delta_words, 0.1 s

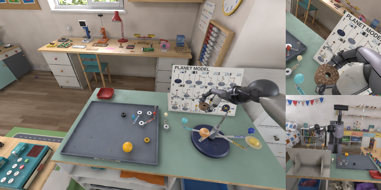R 266 391 381, -38 93 -1, -2 0 100, 37, tips 14 13 104, 20 62 105, 5 62 105, -9 36 48. Base. Head -8 41. Camera 1439, 0 65 76, 100 0 0

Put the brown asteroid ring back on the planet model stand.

R right 64 up 32 near 18 ccw 8 close 15t501522495i498489497m500490497r500500500 B500500500
